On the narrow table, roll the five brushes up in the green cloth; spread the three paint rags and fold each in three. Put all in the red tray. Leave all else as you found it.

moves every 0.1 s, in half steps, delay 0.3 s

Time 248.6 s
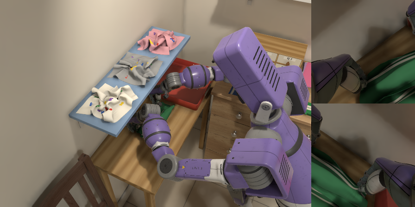C547 R487788519500600500413500549000t515541625i523549625m505550626r487547622e583736519 L463788478500600500587500451000t517454621i521442625m504446624r488447622e506744393

R504486498503498505500 L505488497503498505500
R504488498503498505500 L505486497503498505500
R504488498503498505500 L507486496503498505500
R505486497503498505500 L507486496503498505500
R504490500502500504500 L505490497502500504500
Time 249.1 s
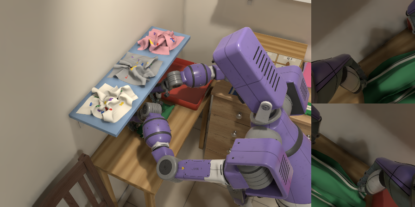C547 R488784519498600501412497548000t515541625i523549625m505550626r487547622e585735520 L464785477498600501588503452000t517454621i521442625m504446624r488447622e505744391

R502496499
L500500500500500500500
hold
hold
hold
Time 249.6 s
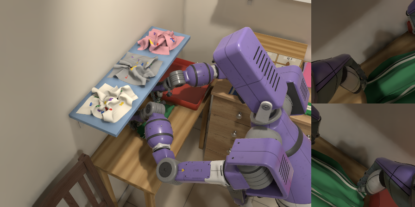C547 R488782519494600503412493547000t515541625i523549625m505550626r487547622e587735521 L465782476494600503588507453000t517454621i521442625m504446624r488447622e505744389

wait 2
R502498499 L502500499
R509494495502498504500 L508494494502500504500
R517488494504498507500 L517490489503498505500
R521486492504500507500 L522488487504498507500e496504479
R521488492503500505500 L524488486504498507500
R522490491503498505500 L524488486503498505500
R523492488504498507500 L524492486503498505500
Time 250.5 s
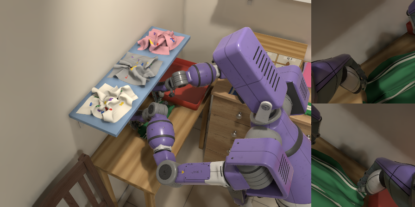C547 R491780518491599505412490546000t515541625i523549625m505550626r487547622e590735522 L468780475491599505588510454000t517454621i521442625m504446624r488447622e505745387

R523494488504500507500 L525494487504500507500
R525496487504500507500 L529498486504500507500
R529500487504500507500 L528500484504500507500
R531500486505500509500e530496507 L529500486505500509500
R529500486505500509500 L529500486505500509500
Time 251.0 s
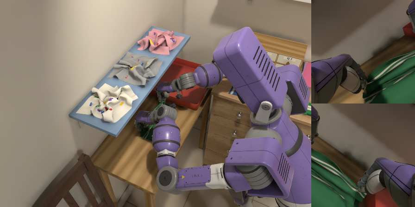C547 R497777515484598508413482545000t515541625i523549625m505550626r487547622e597735524 L474778471484598508588518455000t517454621i521442625m504446624r488447622e505748382

R527500486504500507500i496486494 L526500485504500507500
R527504486504500507500 L527502486504500507500
R525506487504500507500 L525506487504500507500
R525508487503500505500 L525510487503500505500e504508485
R523508488503500505500 L523508488503500505500
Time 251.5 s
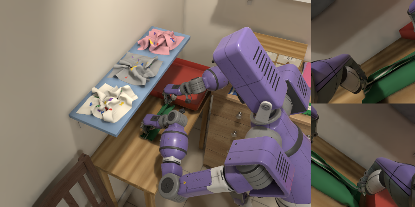C547 R504777511477597511414475544000t514541625i523549625m505550626r487547622e605735526 L481777467478597512586525456000t517454621i521442625m504446624r488447622e507752376

R523510488504500507500 L523508488504500507500
R524512490504500507500 L521512489502500508500
R520512490503500505500 L520512490503500505500
R516512492503500505500 L518512491503500505500
R514512493503500505500 L514512493503500505500
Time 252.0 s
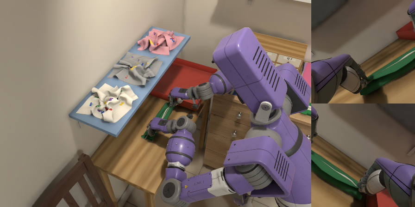C547 R511780508470594515416467543000t513541625i522548625m505550626r487547622e612737526 L488779464471594515584533457000t517454621i521442625m504446624r488447622e509755372

R516512492503500505500 L514512493503500505500
R516512492503500505500 L514512493503500505500
R513512494 L513512494503500505500t501488495
R507508496501500502500 L507508496
hold
